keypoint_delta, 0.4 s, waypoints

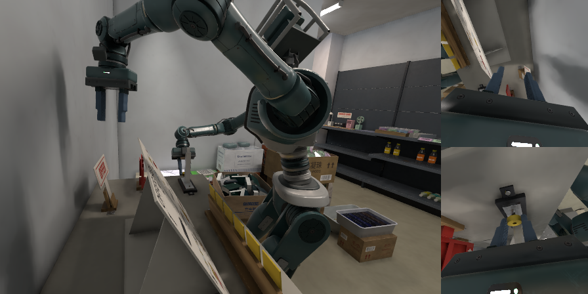R -148 328 921, 20 82 -54, 93 1 36, 28. L -282 51 534, -1 99 -11, -100 0 5, 44. Base. Camera 377, 1 20 98, 100 -7 0

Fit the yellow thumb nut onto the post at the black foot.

R501503500506500504495500499 L500500500 B500500500
